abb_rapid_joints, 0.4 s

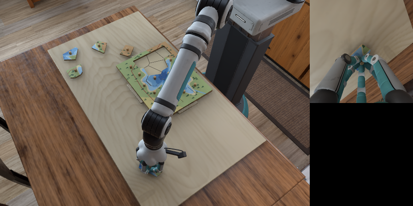R joints -28 83 30 0 55 38, 763 376 38, 18 10 -98, 97 -18 16, 10, tips 0 -13 147, 14 -4 148, 8 12 147, -7 10 149, -11 -4 148. Torso joints 844. Base. Camera 893 624 907, -28 -45 -85, -83 55 -1
MoveAbsJ [-28.1,82.8,29.9,0.0,55.3,37.8], vmax, fine, tool0;
g_MoveTo 10.3;
Set_thumb [0.0,-13.5,146.5];
Set_index [13.5,-4.2,147.7];
Set_middle [8.5,11.6,147.2];
Set_ring [-6.5,9.6,148.5];
Set_little [-10.9,-3.8,147.8];
Set_torso [844.3];
Set_base [0.0,0.0,0.0];

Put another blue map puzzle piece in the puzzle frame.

MoveAbsJ [-28.0,80.0,33.3,0.3,54.9,36.5], vmax, fine, tool0;
g_MoveTo 0.0;
Set_thumb [0.0,-5.1,142.5];
Set_index [0.3,-0.2,140.6];
Set_middle [0.3,1.1,140.9];
Set_ring [-0.3,0.0,140.4];
Set_little [2.4,1.3,140.6];
